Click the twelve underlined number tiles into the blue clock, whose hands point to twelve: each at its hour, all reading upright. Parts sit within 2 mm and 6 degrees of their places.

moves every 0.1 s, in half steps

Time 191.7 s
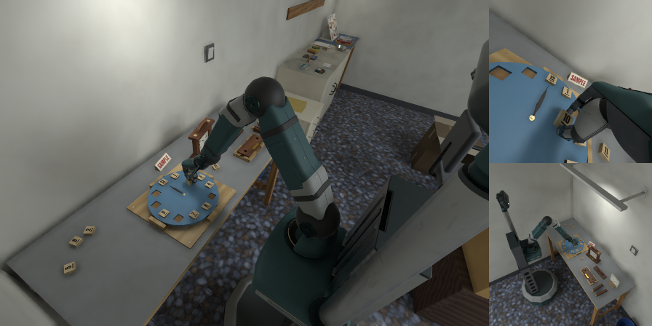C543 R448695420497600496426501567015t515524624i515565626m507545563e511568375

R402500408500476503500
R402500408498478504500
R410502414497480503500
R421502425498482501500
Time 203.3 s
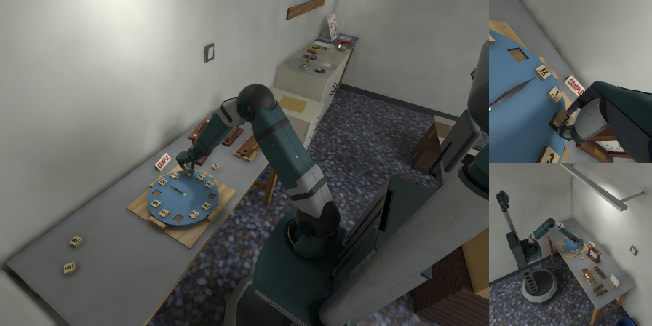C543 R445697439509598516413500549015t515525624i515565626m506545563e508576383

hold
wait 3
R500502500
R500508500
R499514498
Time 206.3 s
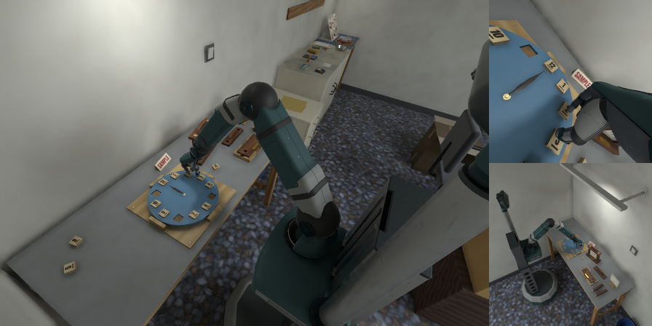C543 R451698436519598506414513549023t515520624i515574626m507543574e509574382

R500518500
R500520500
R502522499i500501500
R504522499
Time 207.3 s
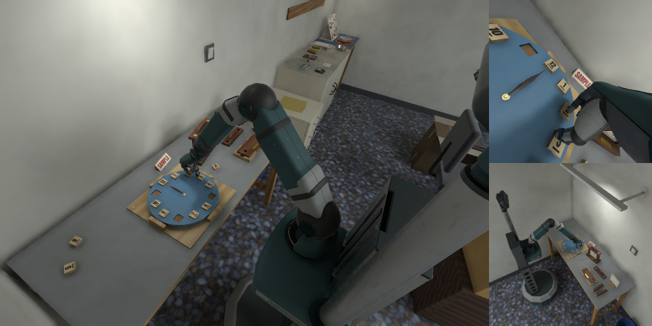C543 R451699436518598507414512550025t515518624i515572624m507543574e509575383

R506502498i501516501
R506494500497500497500i501516501
R511488504499504498500i501513501
R536488509498514504500i500505500
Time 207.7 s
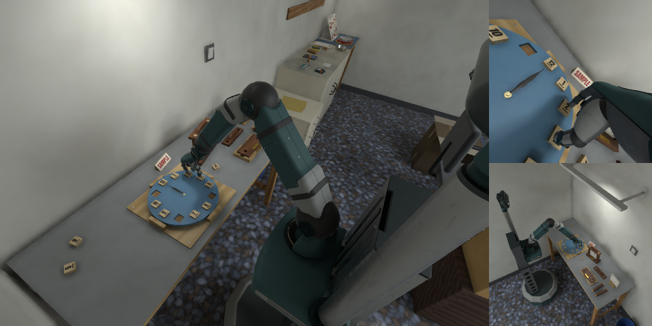C543 R453697436518598505415513552038t515513624i516589626m507543574e510574382

R564492520499524508500i499495500
R580498540500534513500i499492500
R584500563500540516500i499493500
R572504586500542516500
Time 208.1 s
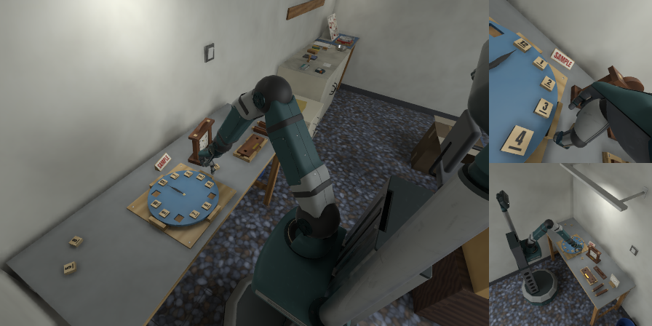C543 R469697446509600501431505572034t515513624i515581626m507543574e518571385

R555508597502538514500
R535522583501528510500
R519534560501516507500
R509532532503508503500
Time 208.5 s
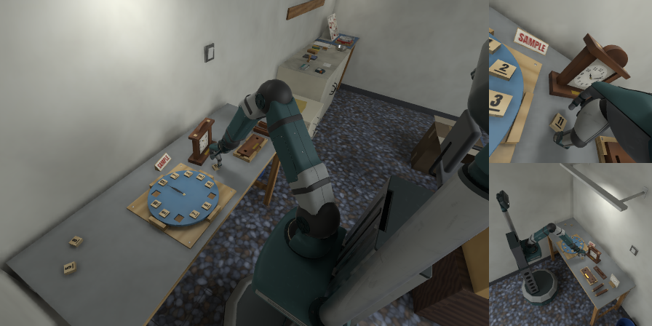C543 R475702461502600500446500584034t515513624i515581626m507543574e521577394

R505522512
R504512502
R501504502500500500500
hold
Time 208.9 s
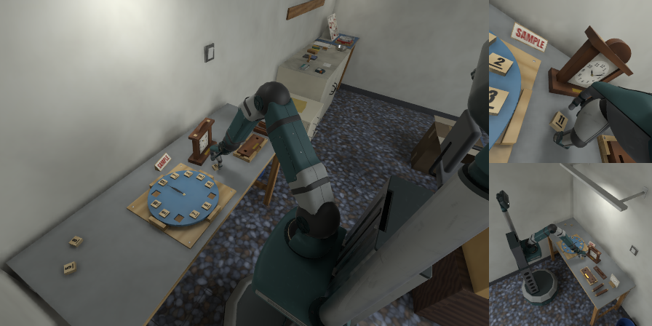C543 R476704462501600501446500584034t515513624i515581626m507543574e520579396

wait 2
R498502501t500504500i500495500
R497506503
R497518503i500495500
R500526503t500504500i500494500
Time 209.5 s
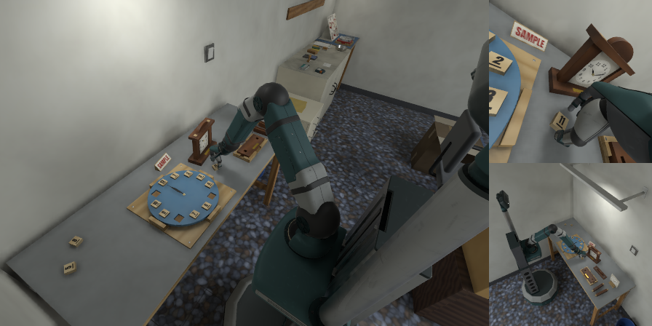C543 R475706462501600501446500584028t515516624i515576626m507543574e519581397

R500524503t500504500i500494500
R500516500t500504500i500494500
Rt500504500i500494500
R500502500t500504500i500494500
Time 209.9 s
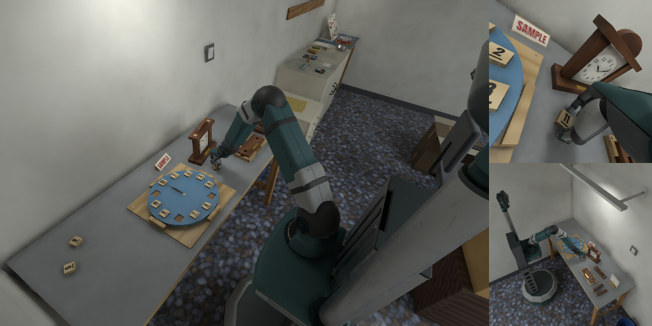C543 R475710462501600501446500584020t515521624i515569626m507543574e519583399

Rt500504500i500493500
Rt500504500i501493500
Rt500501500i500497499
Rt500505499i501494498m500500499
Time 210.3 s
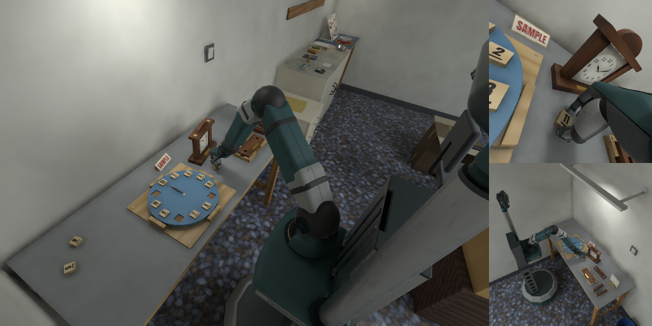C543 R475710463501600501446500584016t515522625i515564626m507543574e519583399

Rt500510498i501491497m500500497
Rt501510498
R500498500t501511498i501490498m500500497
R500488500m500500497
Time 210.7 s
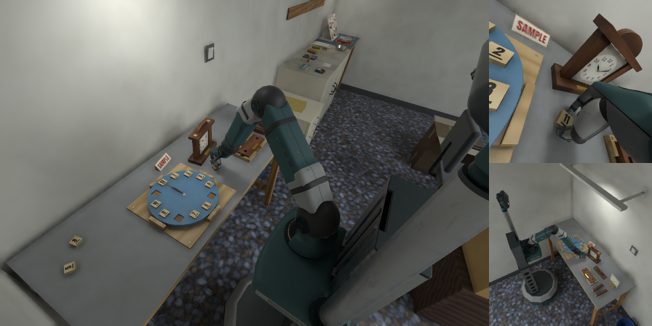C543 R475710463501600501446500584015t515523624i515564626m507544571e519583399

R500474500m500500497
R499450498
R498432494t501510498i502490497m500500497
R490444479500496500500
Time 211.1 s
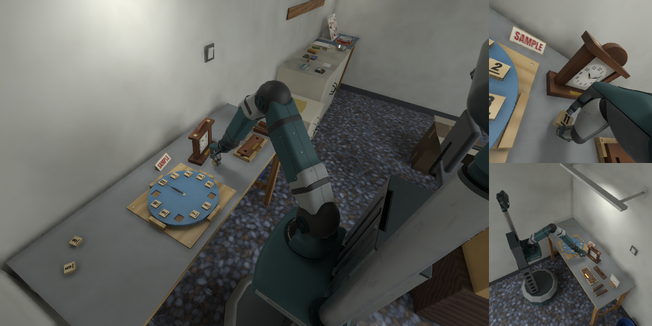C543 R475700462501600501446500584015t515523624i515564626m507544568e521576394

R478466461500492500500m500500497
R462486436500488500500
R448496416498484501500m500500497
R434500409498480501500
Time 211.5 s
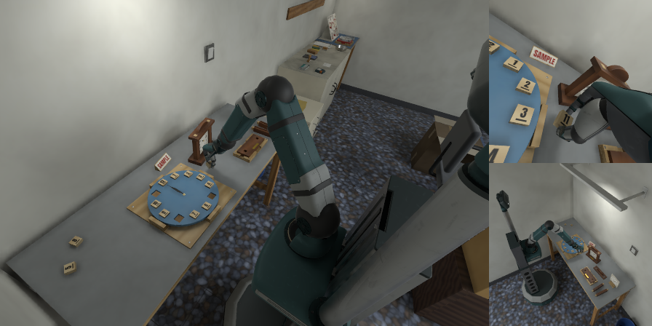C543 R467695449501600501438500579015t515523624i516563626m507544565e519571387

R426500408500478500500
R420500411498476501500m500501499
R415500414498476501500
R408500418498478501500
